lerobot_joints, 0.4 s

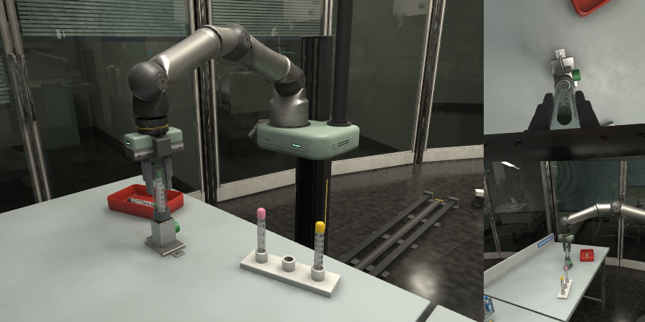R joints -12 64 11 44 -10 72 -65, 725 190 148, 0 0 -100, -99 10 0, 31. Torso joints 584. Camera 1100 844 425, -66 -69 -29, -72 70 -3
{"j1.pos": -11.6, "j2.pos": 64.3, "j3.pos": 10.7, "j4.pos": 44.2, "j5.pos": -10.1, "j6.pos": 72.3, "j7.pos": -64.7, "grip.pos": 28, "t1.pos": 584.1}

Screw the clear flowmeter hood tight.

{"j1.pos": -14.8, "j2.pos": 63.9, "j3.pos": 2.1, "j4.pos": 44.4, "j5.pos": -1.9, "j6.pos": 71.8, "j7.pos": -16.6, "grip.pos": 19, "t1.pos": 584.1}
